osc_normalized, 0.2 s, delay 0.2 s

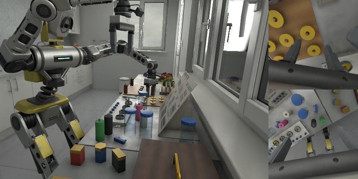R 491 -29 400, 0 0 -100, 0 -100 0, 110. L 401 490 78, 0 -1 -100, -19 -98 1, 55. Base. Camera 895 -660 420, -46 85 -24, 87 49 3

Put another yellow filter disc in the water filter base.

[0.000, 0.000, 0.000, 0.000, 0.000, 0.000, -1.00, 0.003, 0.008, -0.008, 0.000, 0.000, 0.000, 0.01, 0.000, 0.000, 0.000]
